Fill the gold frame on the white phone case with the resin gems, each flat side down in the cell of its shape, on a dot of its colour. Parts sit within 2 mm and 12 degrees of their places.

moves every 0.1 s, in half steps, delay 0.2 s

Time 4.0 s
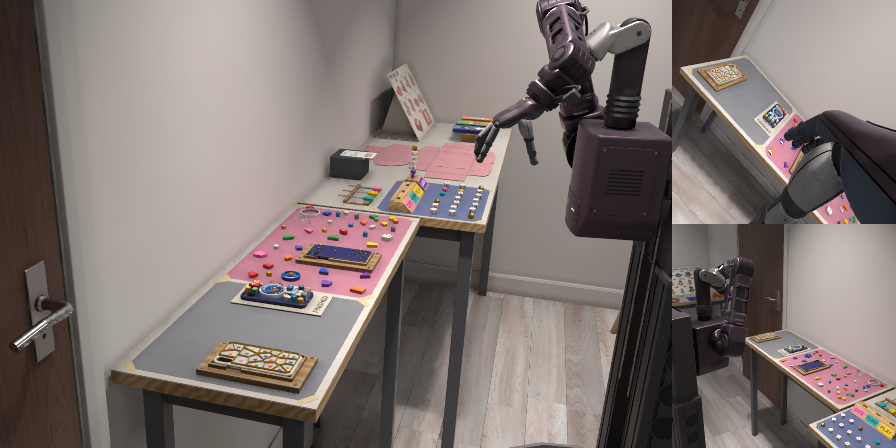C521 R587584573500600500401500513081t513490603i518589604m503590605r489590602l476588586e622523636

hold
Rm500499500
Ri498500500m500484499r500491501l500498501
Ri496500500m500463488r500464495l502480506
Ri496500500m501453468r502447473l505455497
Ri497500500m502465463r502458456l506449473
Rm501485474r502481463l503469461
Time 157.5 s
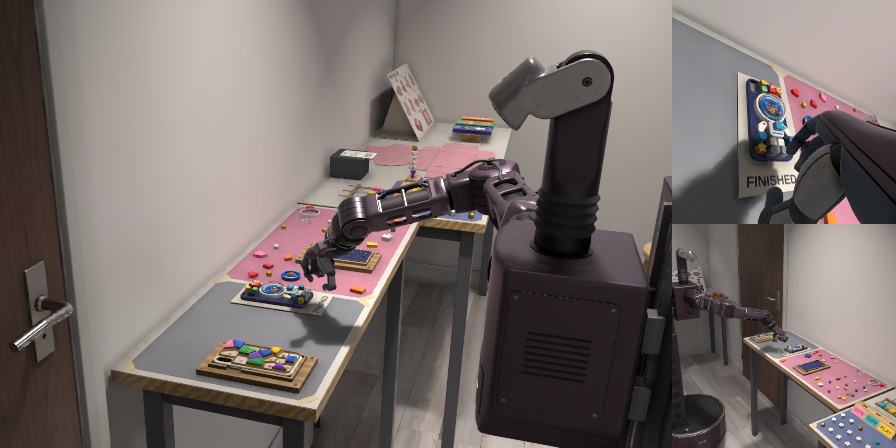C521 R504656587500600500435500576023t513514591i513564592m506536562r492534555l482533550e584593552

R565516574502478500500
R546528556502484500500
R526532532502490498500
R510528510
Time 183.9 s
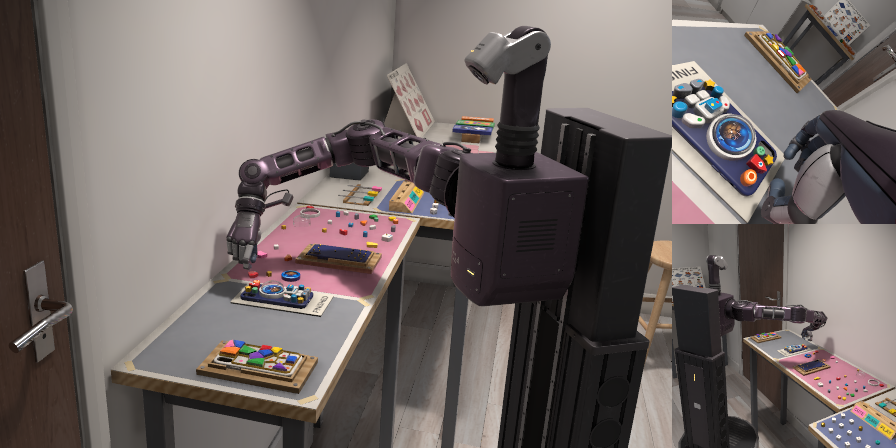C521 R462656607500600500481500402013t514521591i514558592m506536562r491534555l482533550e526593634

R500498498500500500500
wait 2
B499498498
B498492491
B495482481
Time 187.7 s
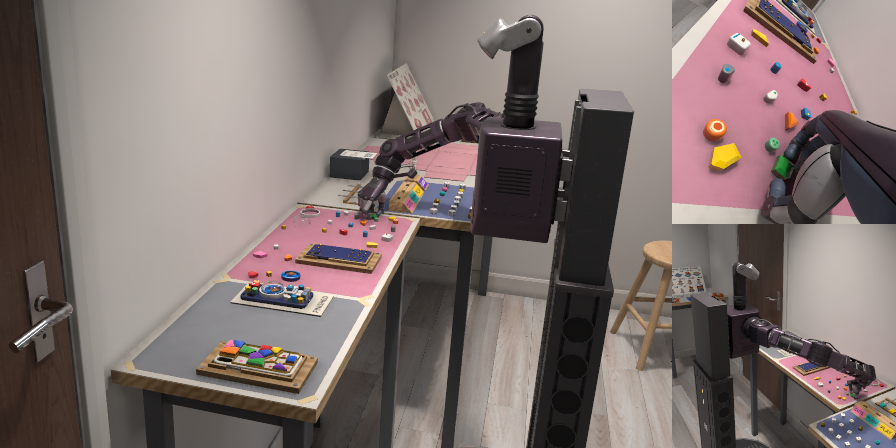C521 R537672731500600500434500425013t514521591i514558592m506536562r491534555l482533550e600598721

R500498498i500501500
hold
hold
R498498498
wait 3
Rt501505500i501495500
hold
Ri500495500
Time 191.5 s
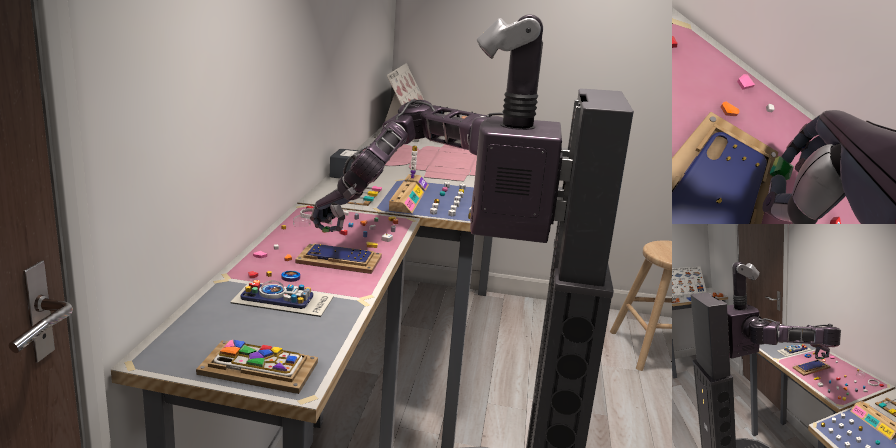C521 R502657660501600499414501551007t515524590i515552592m506536560r491534553l482533549e561594707

R485496462502524500500e458462433
R495498483
hold
R500498498
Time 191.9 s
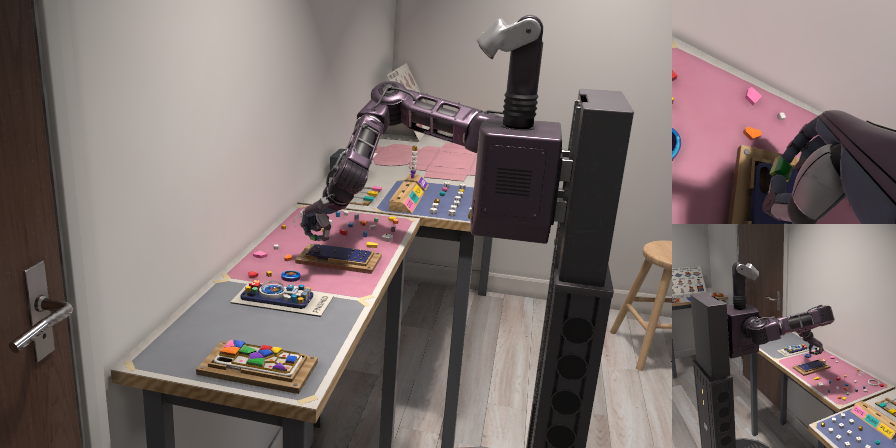C521 R496656648500600501430500572007t515524590i515552592m506536560r491534553l482533549e540580684

hold
hold
B500505506
B499514518
B498525532
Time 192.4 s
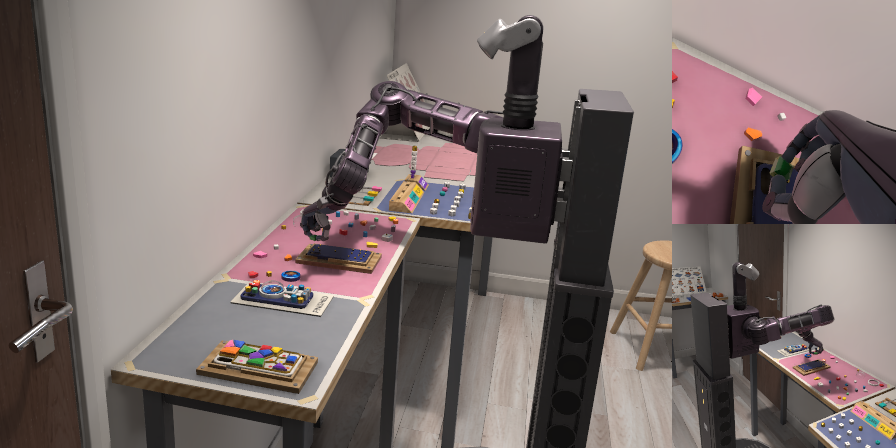C521 R496656647500600500430500571007t515524590i515552592m506536560r491534553l482533549e539580683

B496535545
B495544556
B494550564
B494553569
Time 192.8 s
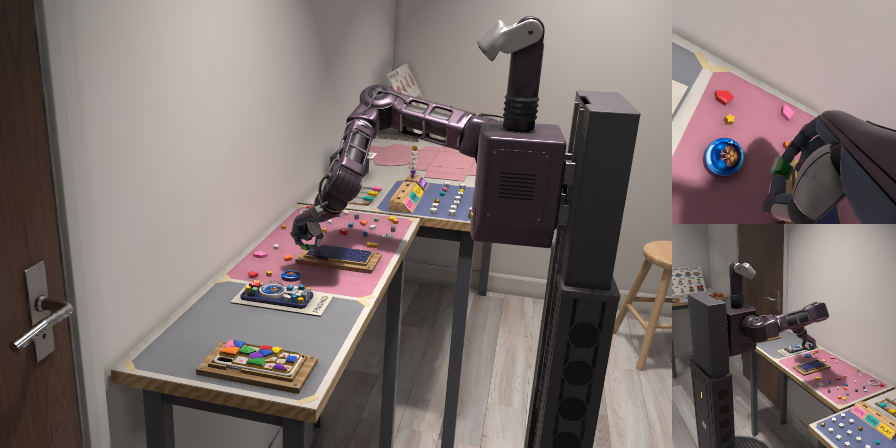C521 R489656622500600500422500563007t515524590i515552592m506536560r491534553l482533549e527580658

B493555572
B493554570
B494550565
B495544558
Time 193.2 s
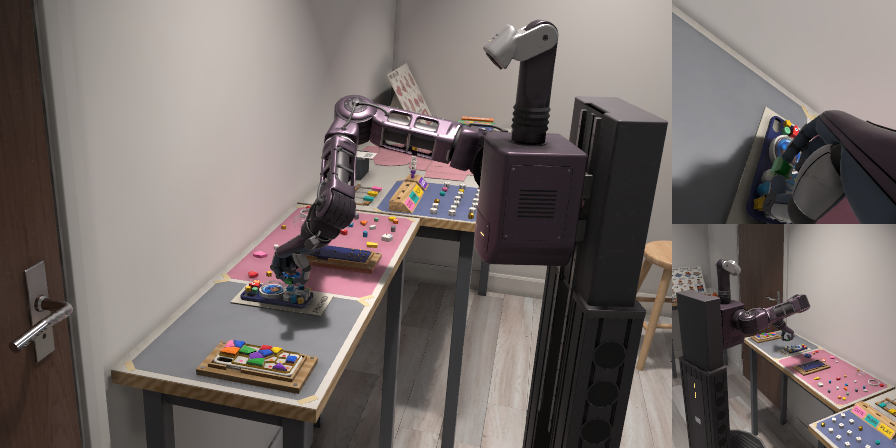C521 R485656578500600500412500547007t515524590i515552592m506536560r491534553l482533549e516580626

B496536548
B497526535
B498516521
hold
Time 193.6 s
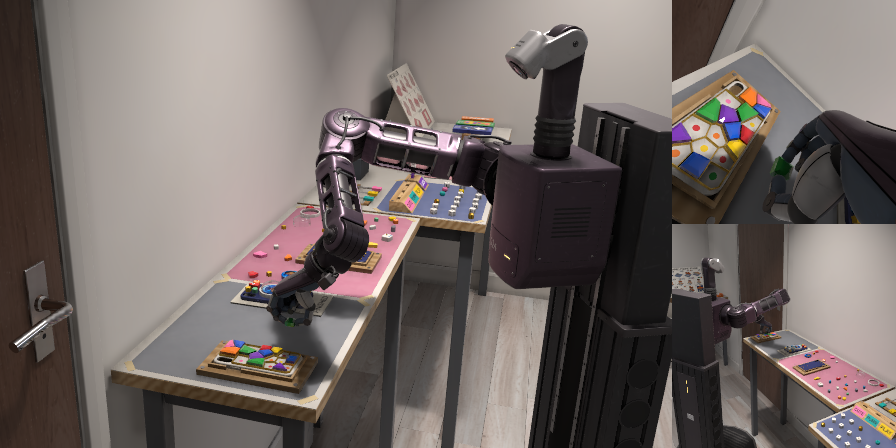C521 R489656533500600501405500530007t515524590i515552592m506536560r491534553l482533549e510580584

hold
R501500504498500500500
hold
hold
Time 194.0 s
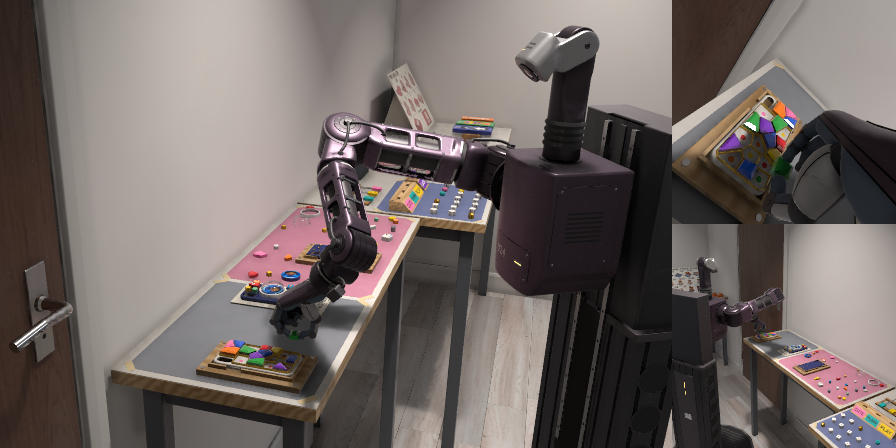C521 R490656529500600500404500528007t515524590i515552592m506536560r491534553l482533549e510580582

hold
hold
hold
R502510498
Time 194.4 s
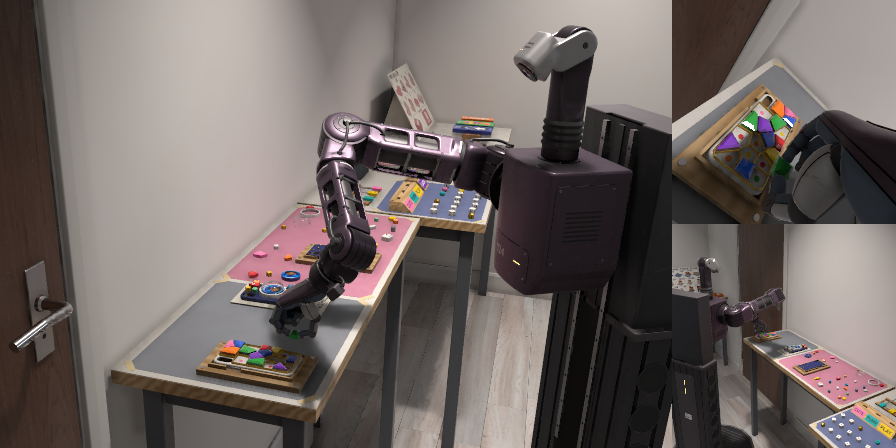C521 R490656528500600500404500527007t515524590i515552592m506536560r491534553l482533549e510580582

R503520496e499504484
R501524496e500500480
R501524496e500502480
R501524496e499504484
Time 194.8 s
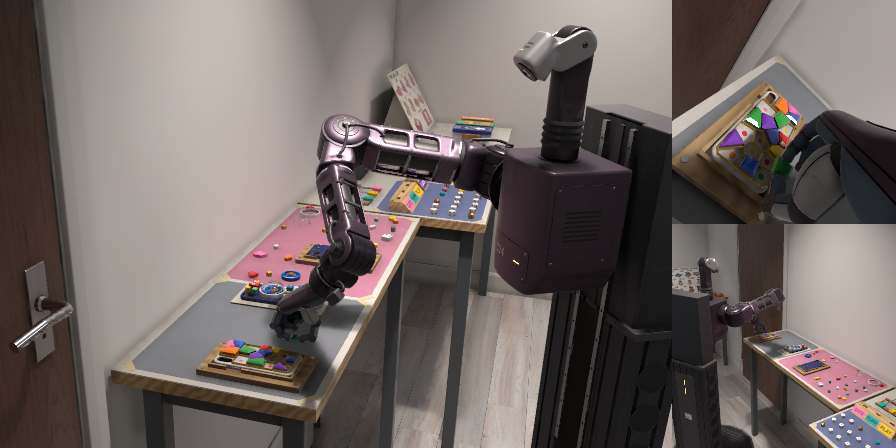C521 R490660528500600500404500527007t515524590i515552592m506536560r491534553l482533549e510580579

R503522496e500504482
R502516498e501498486
R502510498e502492490
hold
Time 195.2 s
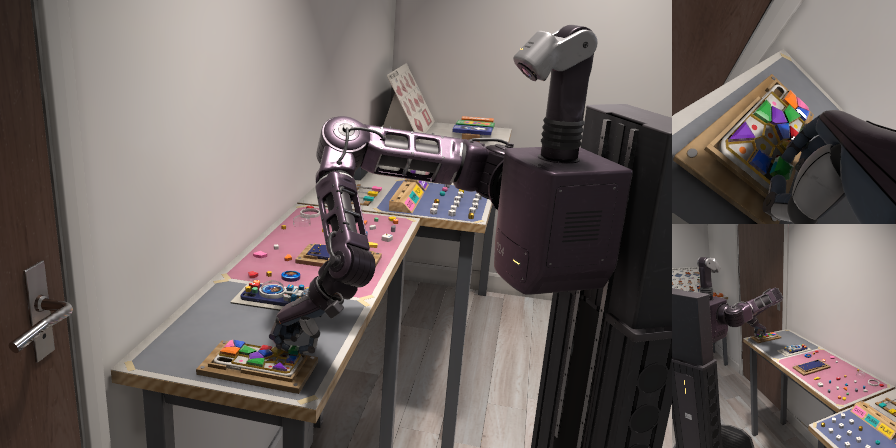C521 R490664528500600500404500528007t515524590i515552592m506536560r491534553l482533549e510581577

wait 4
R502500498
R502500500
hold
hold
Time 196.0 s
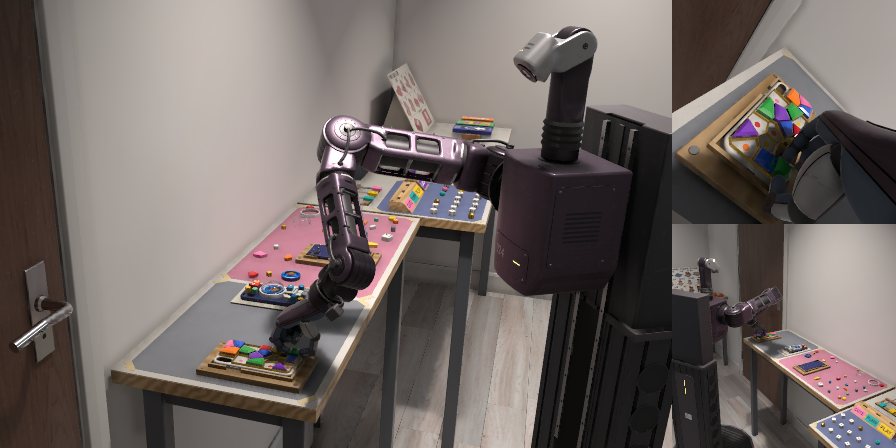C521 R490665528500600500404500527007t515524590i515552592m506536560r491534553l482533549e510580575

hold
hold
R501500496
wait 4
Ri500499500
Rt500498500i500502500
Rt500495501i500504500
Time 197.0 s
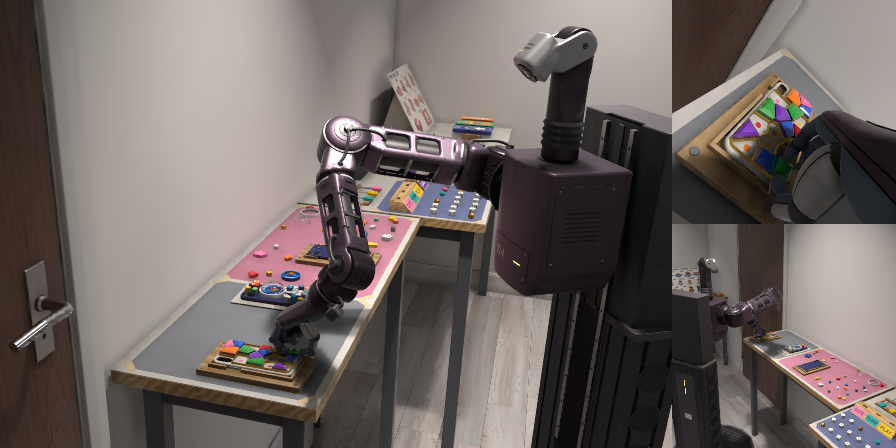C521 R490665528500600500404500528007t515524590i515552592m506536560r491534553l482533549e510580575

hold
Rt500499500
Ri499503500
Rt500502499
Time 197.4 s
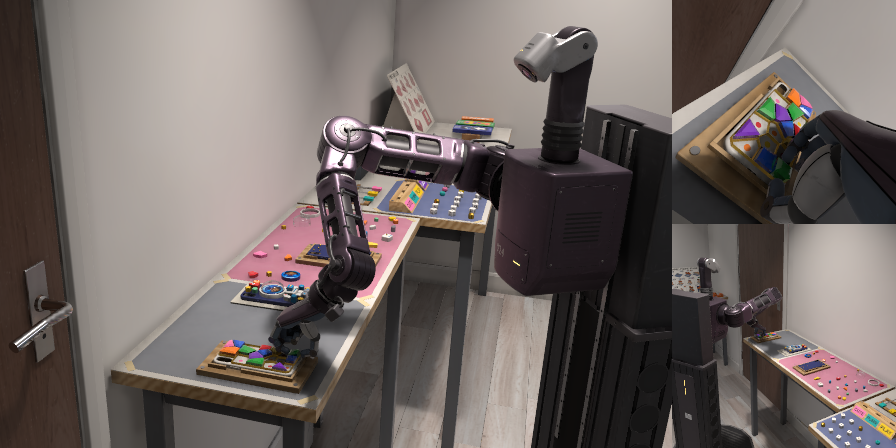C521 R490665527500600500404500527013t514520591i515554591m506536560r491534553l482533549e510580575

R502490500i499503501
R502474502i499503501
R498462512i500503500
R494460531500504500500i500501500m500500501r500500501l500500501
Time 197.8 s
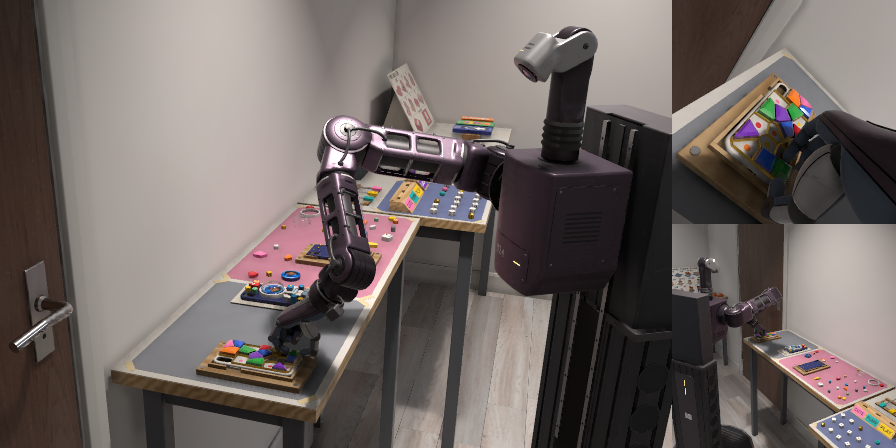C521 R490664528500600500404500527012t514521590i514556592m506536560r491534553l482533549e510579576

R484466560500508500500m500500502r500500502e508472553
R476484587502512500500e510480573
R471496606502514500500e513490586
R469500614500516500500e520496594
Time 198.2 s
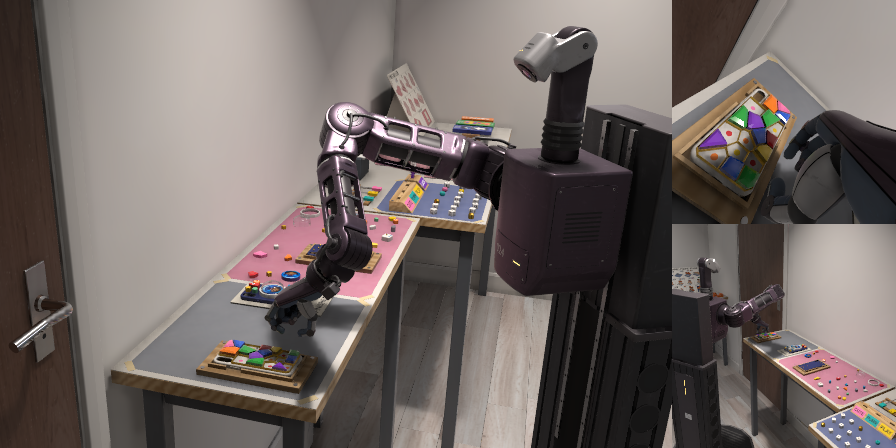C521 R487656537500600500405500531013t514522590i514558592m506536561r491534555l482533550e512573587

R468498618500518500500t500500501e526498595
R469498616500516500500e531502590
R469498616502516500500e535516593
R469498616502516500500e540534596
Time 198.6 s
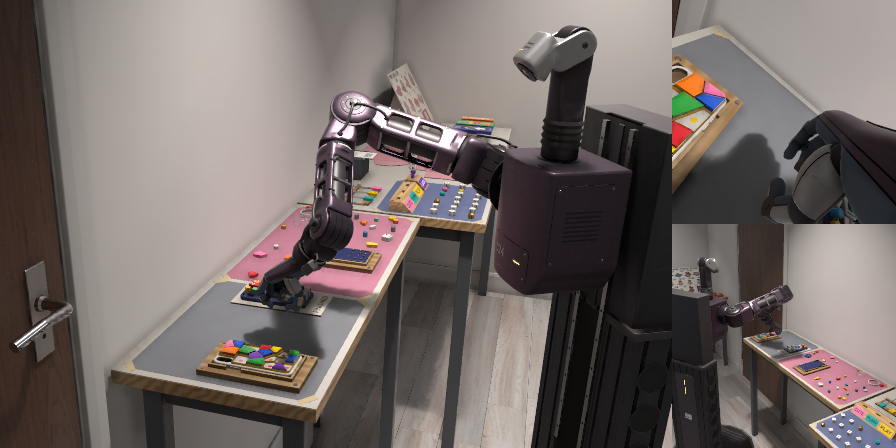C521 R480657561500600500409500542013t514522590i514558592m506536562r491534555l482533550e517573607

R469500616502518500500e545542593
R466500618500518502500e550542585
R467500616500516502500e549536571
R469498616502516500500e547536560
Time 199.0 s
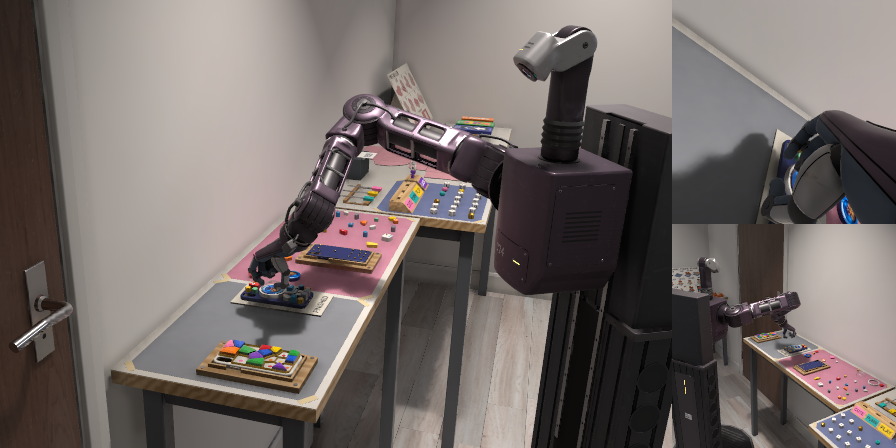C521 R473657586500600500415500553013t514522591i514558592m506536562r491534555l482533550e526581626

R469498616502516500500e540534547
R467500614502516500500e532532535
R472510600500514502500e520530522
R478524579500512502500e512526513
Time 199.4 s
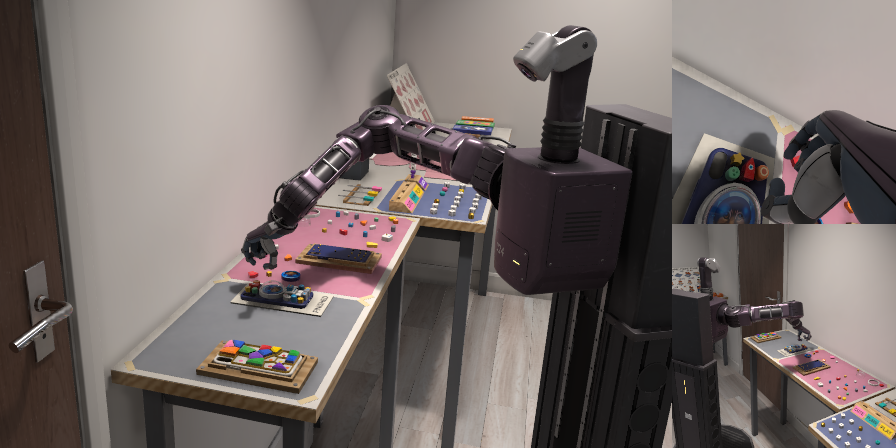C521 R466657611500600500422500562013t514522591i514558592m506536562r491534555l482533550e535588636

R486532550e500522502
R493532523502504500500
R499522506
R502510498
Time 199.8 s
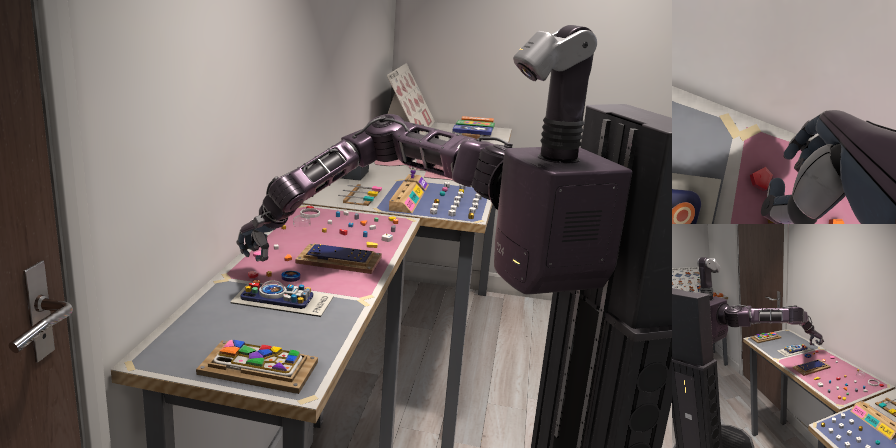C521 R461662626500600500426500567013t514522591i514558592m506536562r491534555l482533550e536592637

hold
hold
hold
R501520496t500497500i500503500
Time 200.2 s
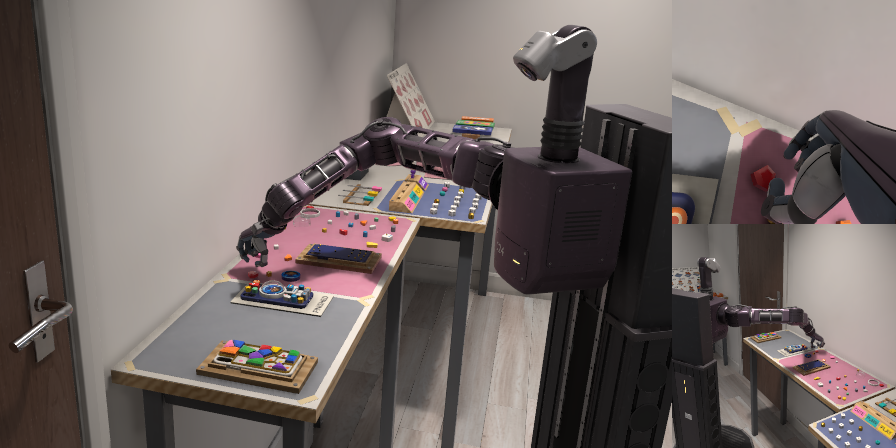C521 R461664626500600500427500568013t514522591i514558592m506536562r491534555l482533550e535592637

R499538496
R501536496
R500522498
R502510498
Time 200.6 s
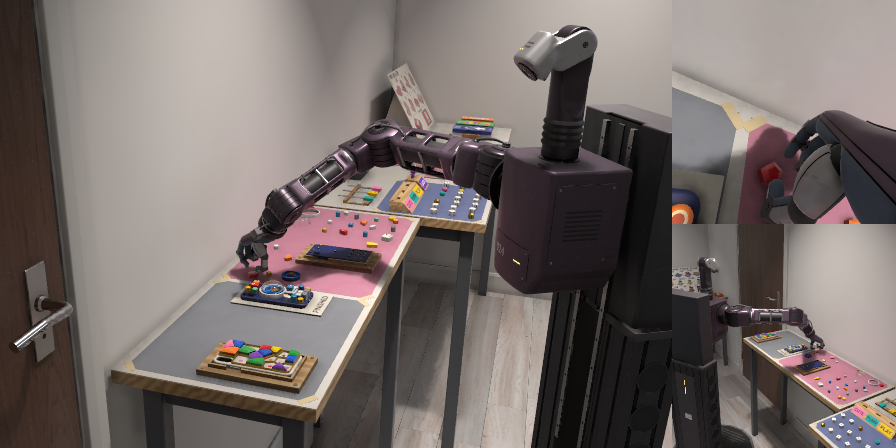C521 R461669626500600500427500568016t514519591i514560592m506536562r491534555l482533550e534595636

hold
hold
Rt500505500i500495500
hold
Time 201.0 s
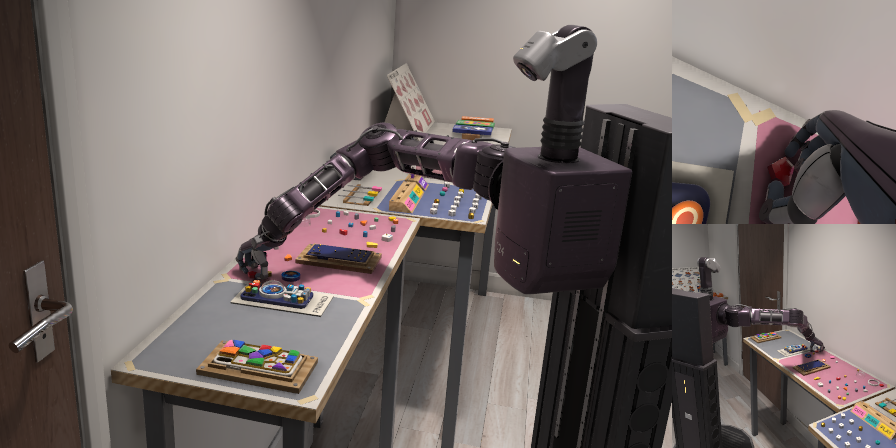C521 R461672626500600500427500568017t514519591i514561592m506536562r491534555l482533550e533595635

Ri500495500
Ri501495500
Rt500499500i500499500
Rt500498499i500499499
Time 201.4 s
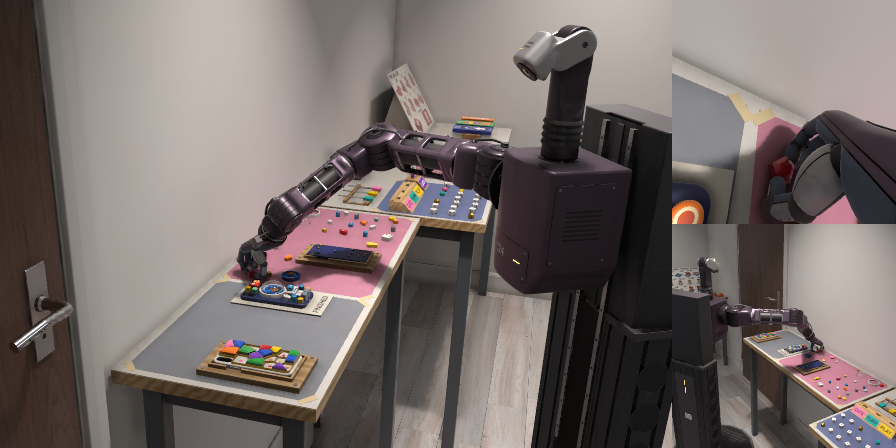C521 R461672626500600500427500568010t514523591i514555592m506536562r491534555l482533550e533595635

Rt500500499i500498499m500500499r500500499l501500499
Rt500501499
Rm500500498r500500498
hold
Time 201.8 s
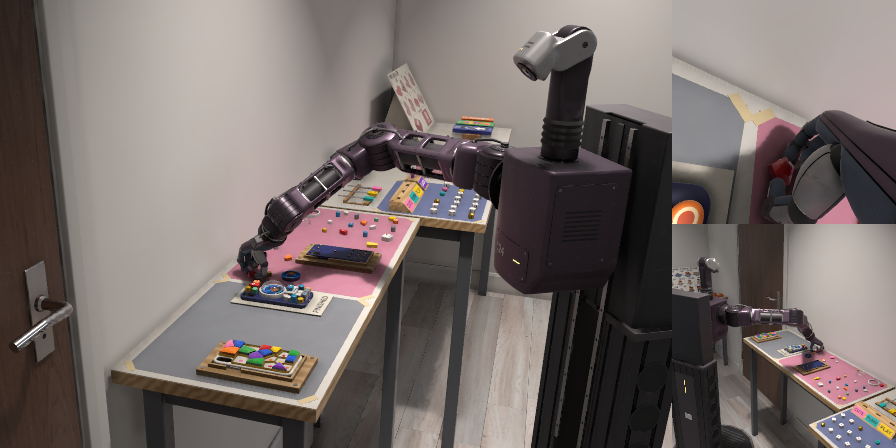C521 R461672626500600500427500568011t514522590i515554591m506536561r491534555l482533549e533595635

hold
R500480498
R501458494500496500500l500500499
R507438477500486500500
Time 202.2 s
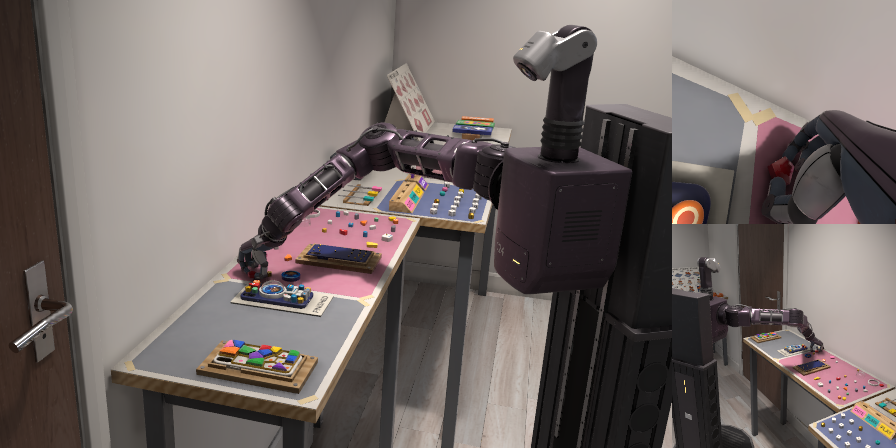C521 R461670626500600500427500568010t514522590i515554592m506536560r492534553l482533549e534595636

R511432455500474500500
R515444425500458500500
R517466404500444500500e509484506
R520486390500436500500e495488495
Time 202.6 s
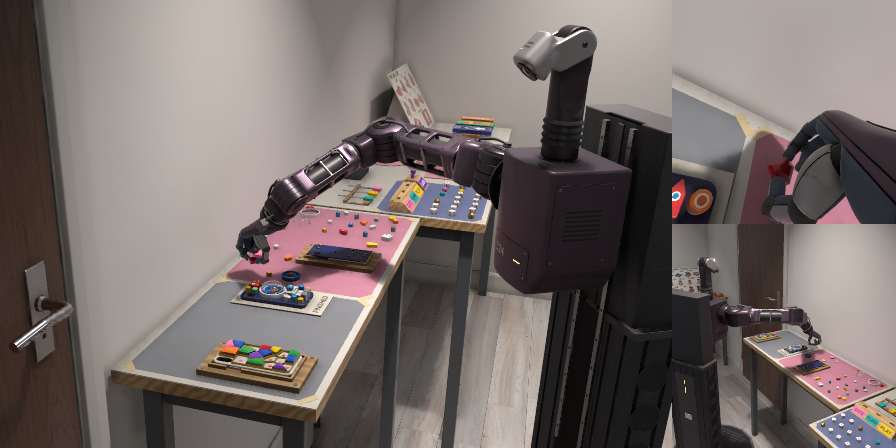C521 R463658617500600500416500554010t514522590i515554592m506536560r492534553l482533548e537591639

R519496384498434500500e488492489
R521500384498434500500e484496487
R521500384498432500500e478496479
R521500384500432500500e473494474
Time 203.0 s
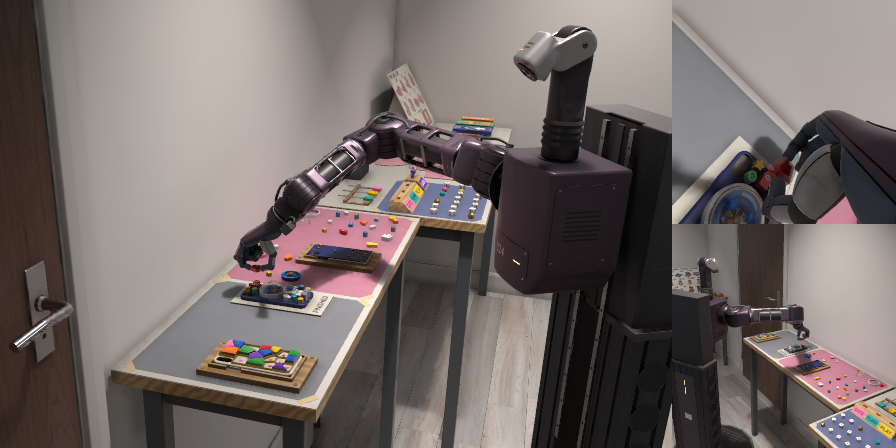C521 R467656594500600500400500510010t514522590i515554592m506536560r492534553l482533548e535589637

R521498384500434500500e469492469
R521500384498434500500e463490460
R521500386498432500500
R521500386498432500500
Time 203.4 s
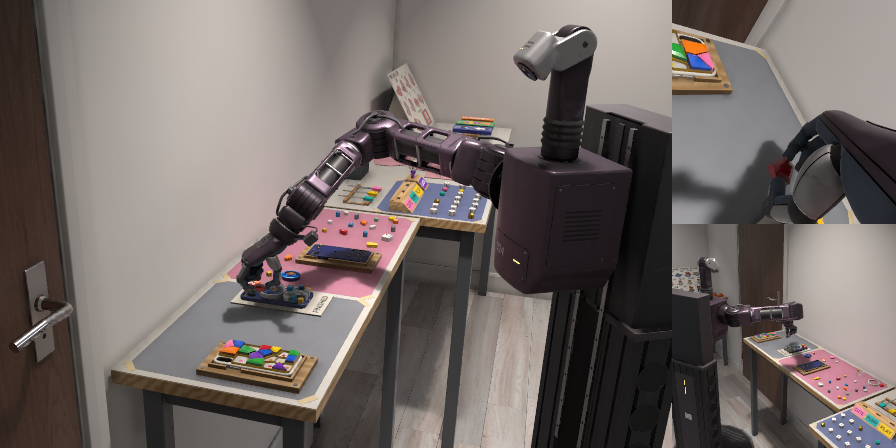C521 R471656570500600500408500462010t514522590i515554592m506536560r492534553l482533548e528587630

R521500386500434500500
R521498384500434500500e458502435
R521498384498434500500
R518500387498434500500
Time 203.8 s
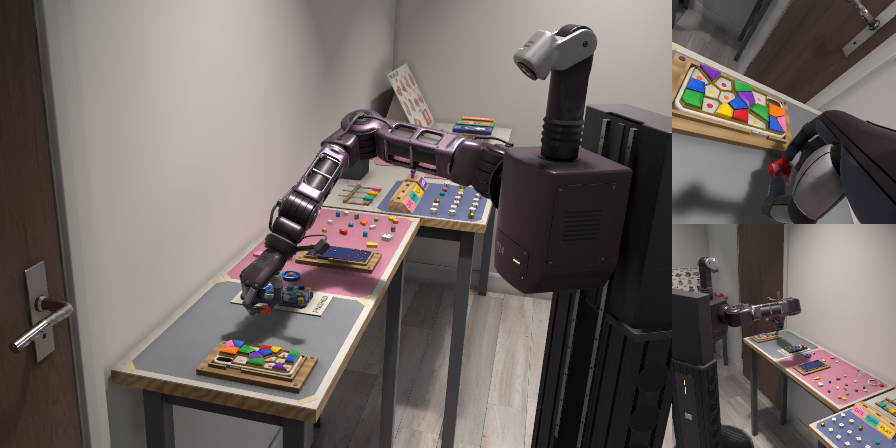C521 R475656546500600501436500423010t514522590i515554592m506536560r492534553l482533548e519586617

R517502393500436502500
R518516408500446502500
R516528430498460500500
R510532461500476500500
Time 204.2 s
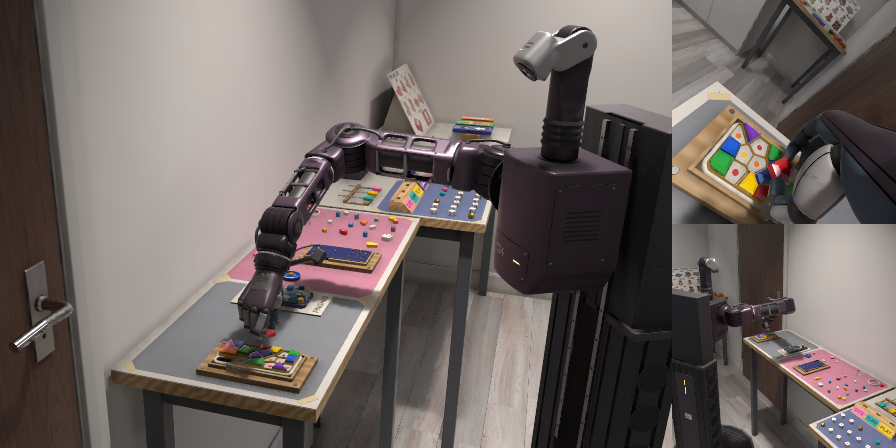C521 R478658524500600500475500403010t514522590i515554592m506536560r492534553l482533548e512592602

R505528485
R503516496500496502500
hold
hold
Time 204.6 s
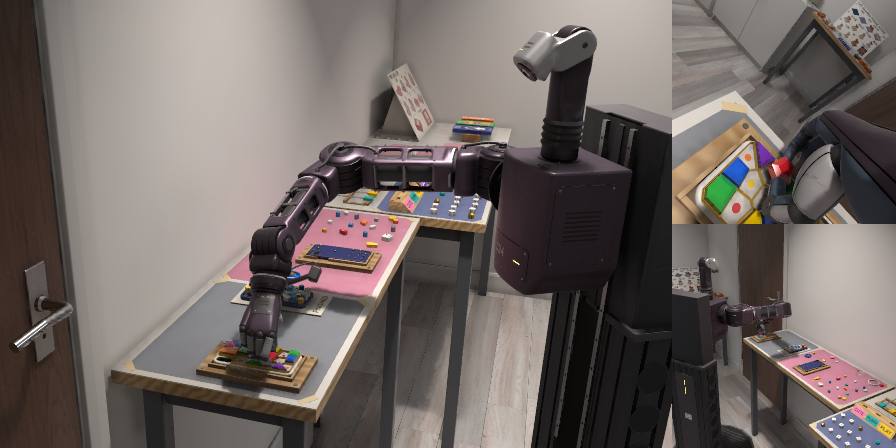C521 R479663519500600500486500401010t514522590i515554592m506536560r492534553l482533548e511597597

hold
R502504500
R502508502
R502508502
R502504500
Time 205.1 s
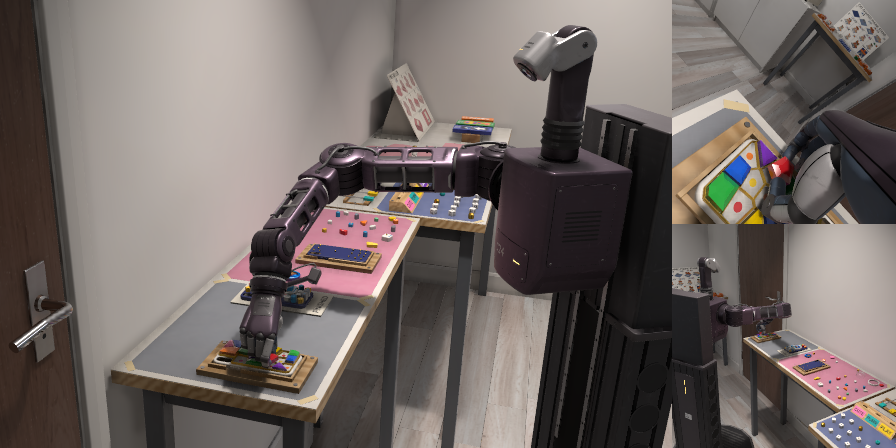C521 R479664519500600500487500401010t514522590i515554592m506536560r492534553l482533548e511599597

hold
hold
hold
hold
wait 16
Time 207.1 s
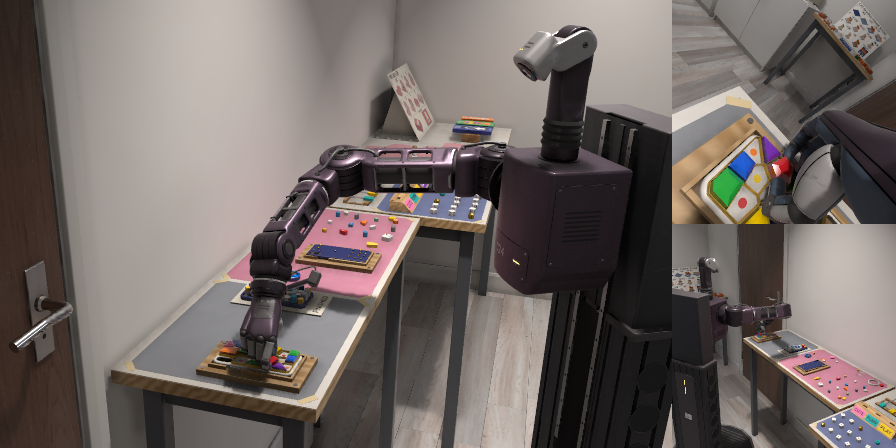C521 R479665519500600500487500401010t514522590i515554592m506536560r492534553l482533548e511599597

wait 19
Ri500499500
Rt500498500i500502500
Rt499495501i499504500
hold
Rt500497500
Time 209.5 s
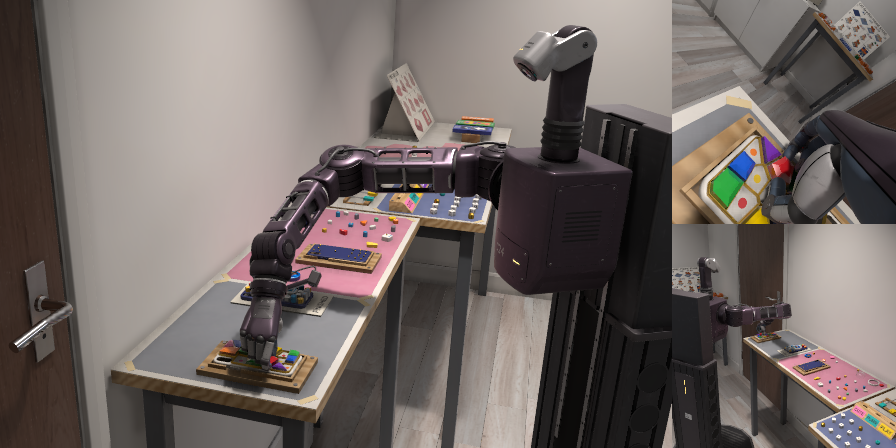C521 R479665519500600500487500401013t514521590i514556592m506536560r492534553l482533548e511599597

Ri500501500
Rt500499499
R502492498
R504476501500502500500e499482504
R506462511500506500500i500501499e503464517
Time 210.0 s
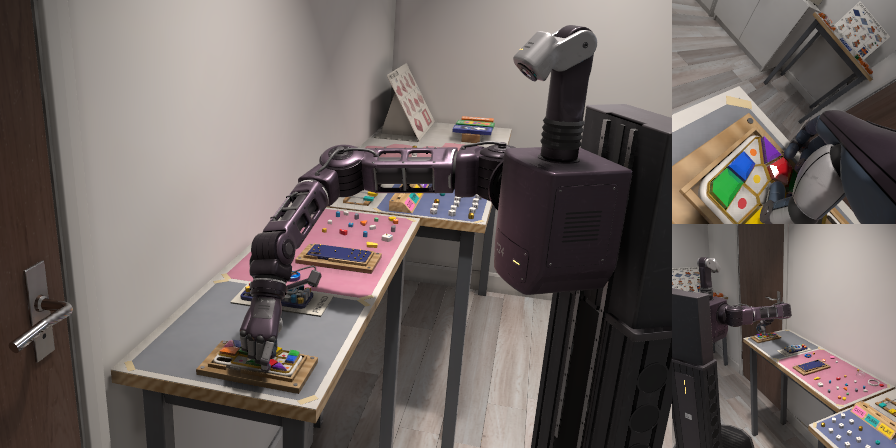C521 R479665519500600500487500401017t513518590i514559592m506536560r492534553l482533548e511599597

R512456531500516500500t501501501i500501500m500500501r500500501l500500501
R518464561500532500500m500500502r500500502
R526482593500548500500l500500501
R533494613500556500500l500500501
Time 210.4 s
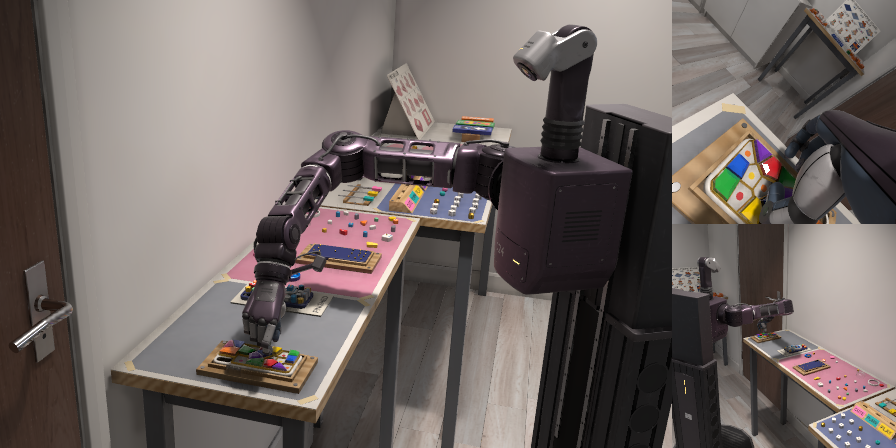C521 R481657526500600500474500403017t514518591i514560592m506536561r492534554l482533549e513589605

R537498622500562498500
R535500621500564498500
R535500623500564500500
R534500625500564500500l501500501
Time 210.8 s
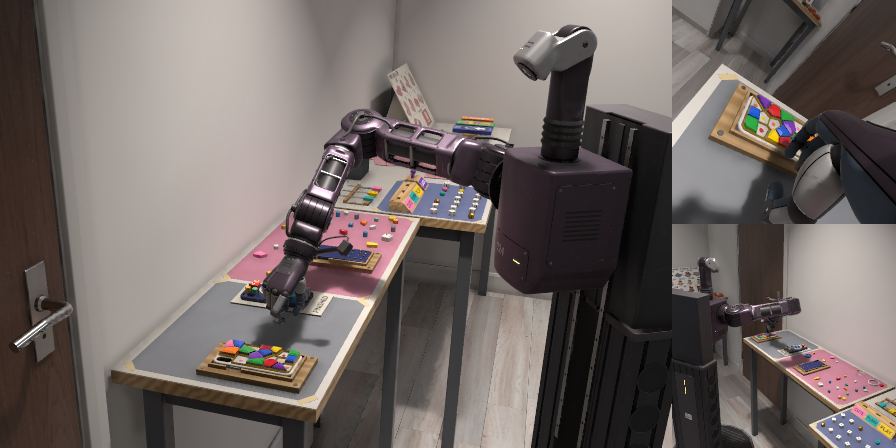C521 R488656551500600500437500423017t514519591i514560592m506536562r492534555l482533549e526586627

R534498627502566498500
R532500625502566498500
R532500625502566498500
R532500627502564498500
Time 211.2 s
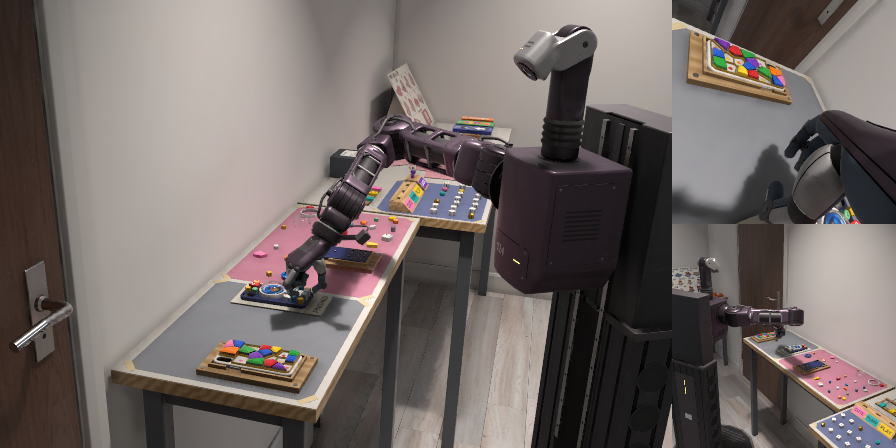C521 R495656577500600499409499460017t514519591i514560592m506536562r492534555l482533550e546592645

R533502629502564498500
R534502627502564498500e604524529
R534500627502566498500
R532500627502566498500
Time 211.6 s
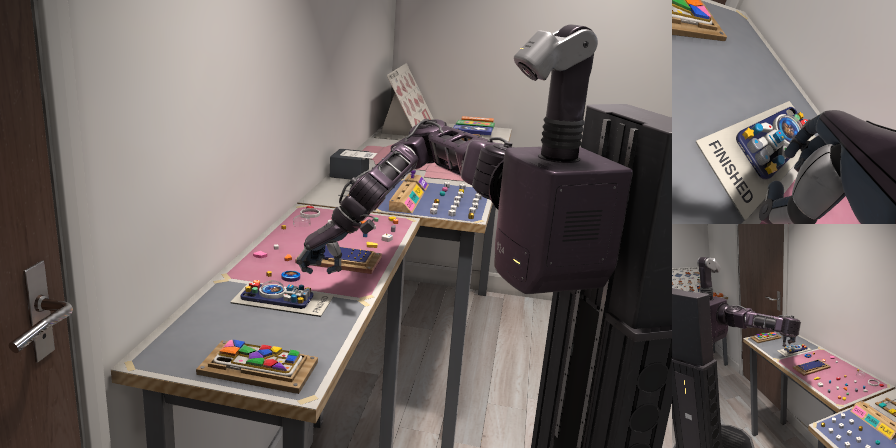C521 R502656604500600499400500504017t514519591i514560592m506536562r492534555l482533550e568597654

R531500629502564498500
R533502629502566498500
R533502629502566498500e557496501
R533500629502566498500e541482500
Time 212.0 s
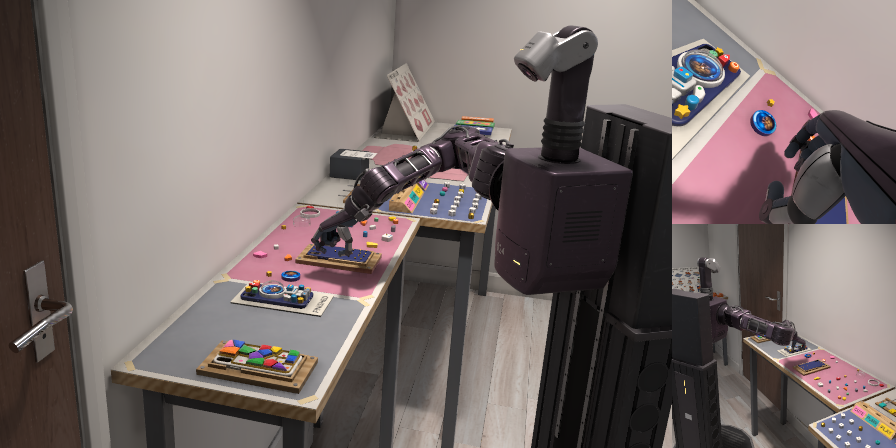C521 R508656630499600499413500549017t514519591i514560592m506536562r492534555l482533550e586600656

R533500629502566498500e528466502
R531500629502564498500e516464501
R531500631502566498500
R531498629502566498500
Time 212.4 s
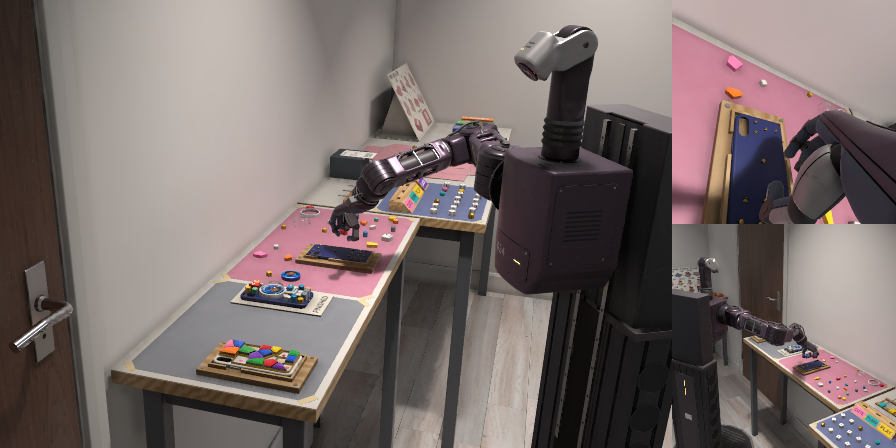C521 R516657657500600499444500583017t514519591i514560592m506536562r492534555l482533550e593595656

R531498629500566498500
R532498627500564498500
R532498627502564498500
R532500625502564498500
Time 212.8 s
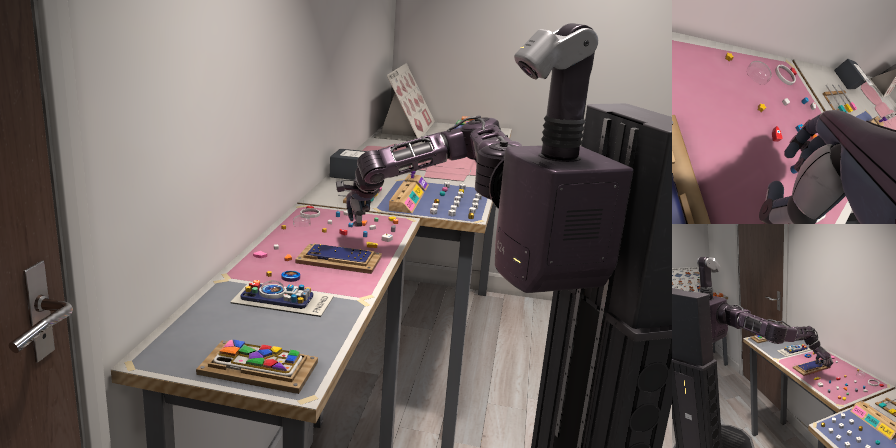C521 R522656684500600499488501599017t514519591i514560592m506536562r492534555l482533550e592594656

R531500622502564500500
R527508609500558500500
R520522586500544500500
R511530557502530498500
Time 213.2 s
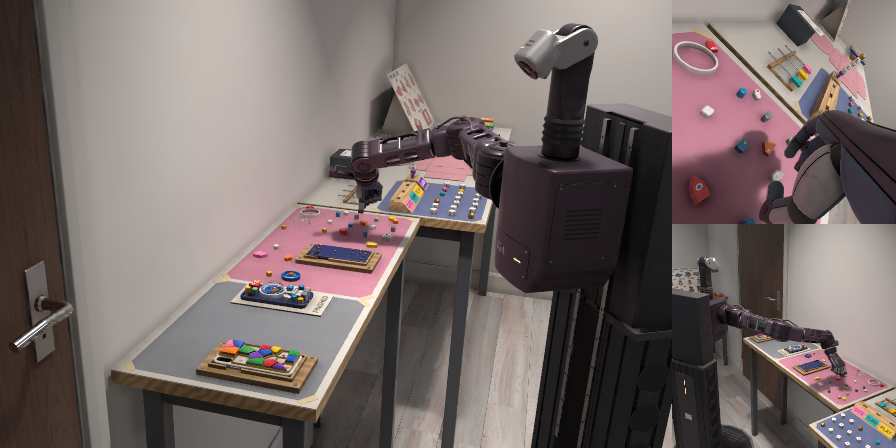C521 R529657709500600499532501595017t514519591i514560592m506536562r492534555l482533550e581595656

R504530529502516498500
R500522508
hold
R500500498502500500500
